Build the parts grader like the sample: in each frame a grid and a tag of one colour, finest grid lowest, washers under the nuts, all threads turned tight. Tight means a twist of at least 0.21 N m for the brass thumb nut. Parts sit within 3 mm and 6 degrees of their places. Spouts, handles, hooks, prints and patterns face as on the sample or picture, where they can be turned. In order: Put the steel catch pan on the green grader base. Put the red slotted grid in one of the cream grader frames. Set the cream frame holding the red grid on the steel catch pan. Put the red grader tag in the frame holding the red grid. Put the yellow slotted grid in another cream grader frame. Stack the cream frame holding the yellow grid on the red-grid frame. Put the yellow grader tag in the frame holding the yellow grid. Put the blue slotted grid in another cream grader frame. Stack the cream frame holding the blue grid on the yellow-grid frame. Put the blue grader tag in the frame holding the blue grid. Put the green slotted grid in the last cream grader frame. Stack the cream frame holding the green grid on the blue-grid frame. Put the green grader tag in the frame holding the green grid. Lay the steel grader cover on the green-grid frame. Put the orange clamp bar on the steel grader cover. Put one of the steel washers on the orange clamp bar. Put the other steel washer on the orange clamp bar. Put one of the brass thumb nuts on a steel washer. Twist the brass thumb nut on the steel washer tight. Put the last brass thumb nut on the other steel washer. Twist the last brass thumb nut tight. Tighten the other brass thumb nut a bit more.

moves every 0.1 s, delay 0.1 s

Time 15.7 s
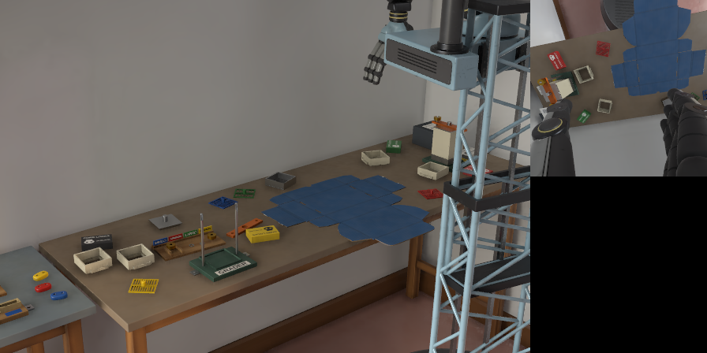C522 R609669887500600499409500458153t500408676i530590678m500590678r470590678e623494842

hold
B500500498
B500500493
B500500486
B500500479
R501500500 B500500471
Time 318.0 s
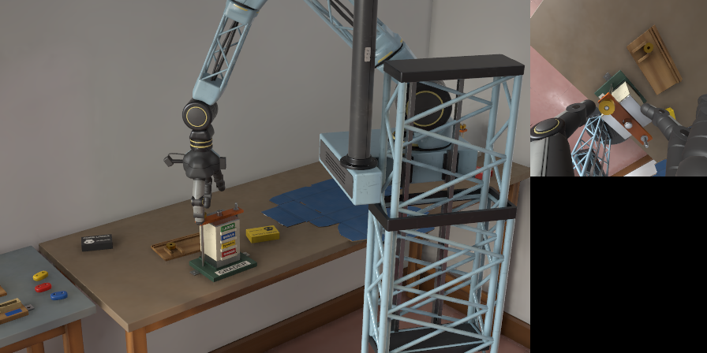C522 R460725739500600500511500599078t500448677i530625657m500549678r470624658e513553731

Rr500501499
R499499502
R493500509
R488500516
R488501520r500502498
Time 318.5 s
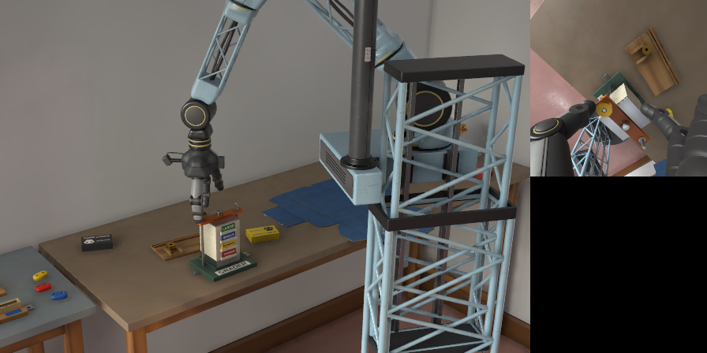C522 R458725741500600500511500599077t500448676i530625657m500548678r470623658e513553732

R492500521499500501500
R501500522t500504500
R508500522500500500500t500506500
R517500518t500507500
R522500511
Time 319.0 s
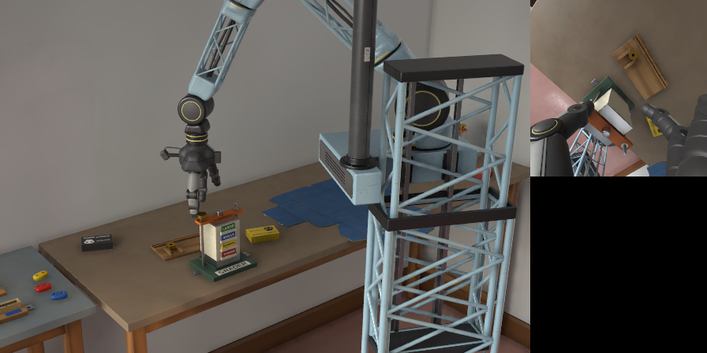C522 R456725751499600500512500599078t500447676i530625657m500548678r470623659e512555739

R526500500
R521500490t500501500
R514500481t500499500
R507500478t500498500
R498500479t500496500
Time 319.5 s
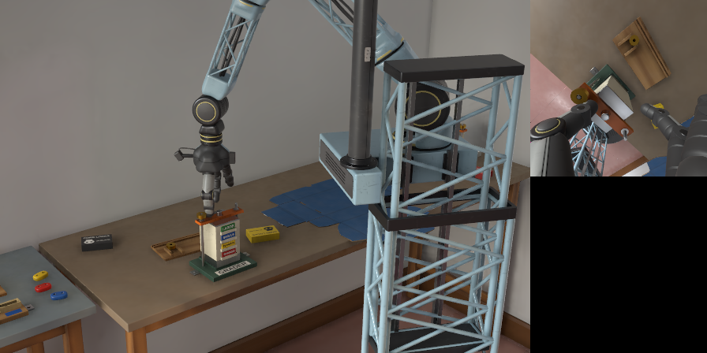C522 R466725749500600500511500599072t500453676i530625657m500548678r470623659e516552739

R491500480
R484500485t500494500
R478500492t500494500e493506497
R478500501
R481500509
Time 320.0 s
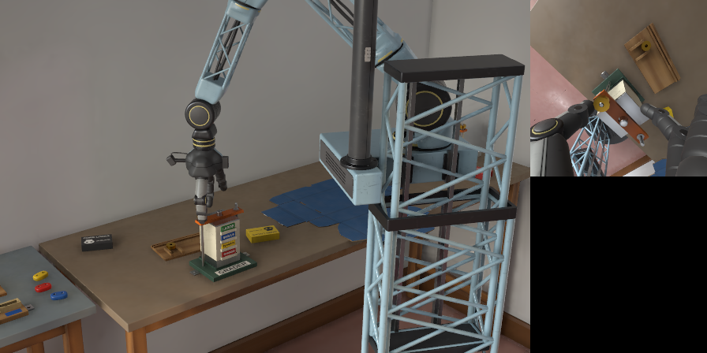C522 R459725741500600500510500599079t500446676i530625657m500548678r470623659e513554734

R486499516
R492500519t500502501
R499500522t500504501
R507500522t500507500
R516501519t500509500
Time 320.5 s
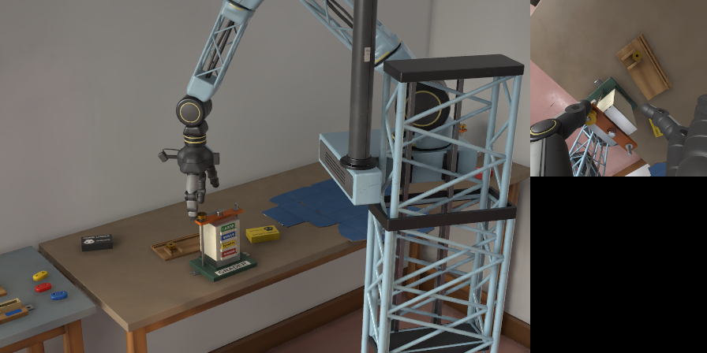C522 R455725749500600500511500599083t500442676i530625657m500548678r470623659e512555738

R524501513t500510500
R528501500
R523500490t500503500
R513500482t500499500
R506500479t500497500
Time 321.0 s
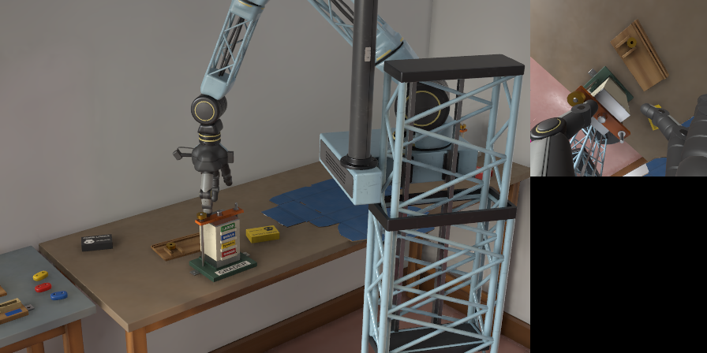C522 R465725751500600500511500599073t500453676i530625657m500548678r470623659e515552740

R498500479
R491500480t500494500
R484500485t500493500
R478500492t500493500
R477500501t500496500
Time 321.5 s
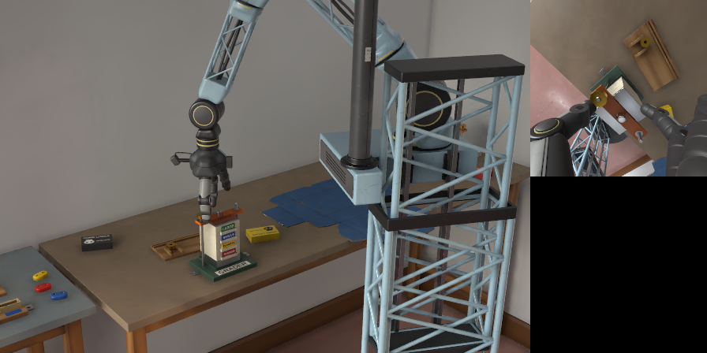C522 R461725741500600500510500600078t500447676i530625657m500548678r470623659e514553733

R481500508
R486499515t500501500
R492500519
R499500522t500504500
R507500522t500506500
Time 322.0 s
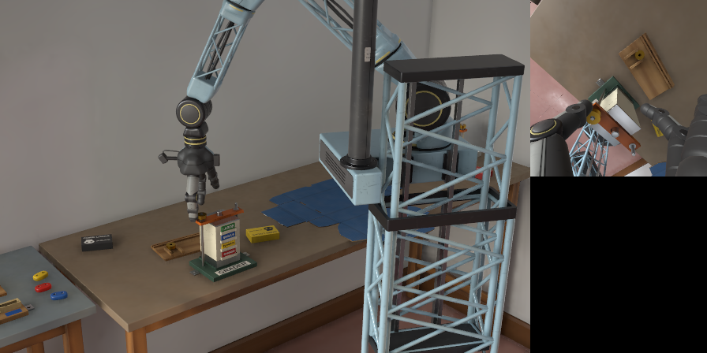C522 R455726747500600500511500599083t500443676i530625657m500548678r470623659e512555736

R517500519t500508500
R524501512t500508500
R527501500t500506499
R522500489
R513500482t500499500
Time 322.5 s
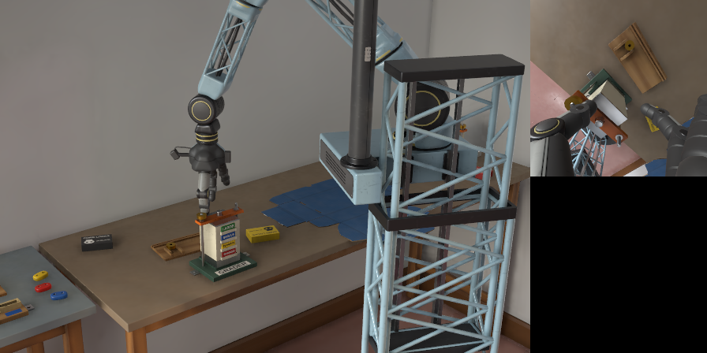C522 R463726752500600500511500599074t500451676i530625657m500548678r470623659e514553741

R507500479
R498500479t500496501
R491500480t500494501
R484500485t500493501
R479500492
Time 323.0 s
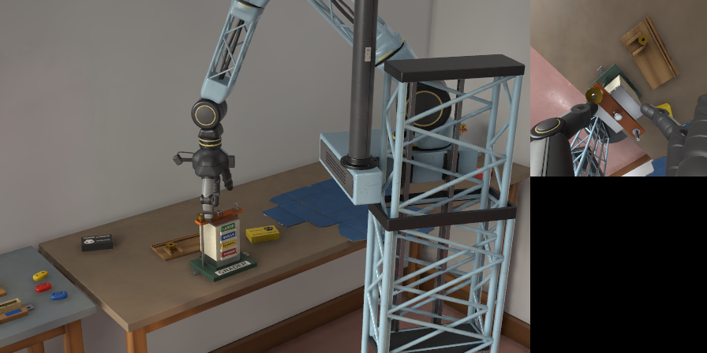C522 R465726743500600500510500599075t500451676i530625657m500548678r470623659e515552735

R478500501t500497500
R481500508
R486499516t500501500
R492500520t500502500
R500500522t500505500
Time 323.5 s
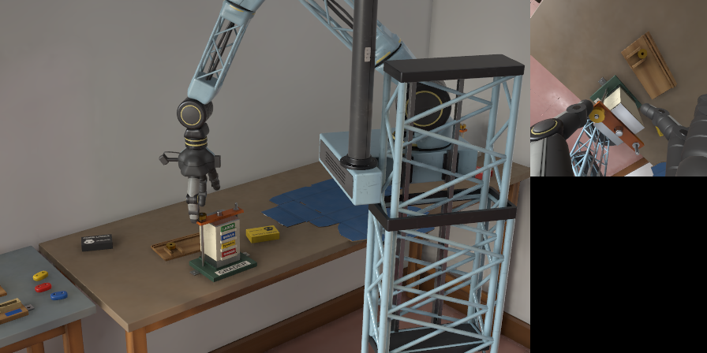C522 R455726745500600500511500599082t500443676i530625657m500548678r470623659e512555734

R507500522t500507499
R517500518t500508499
R524500512t500507499
R529500502
R525500494
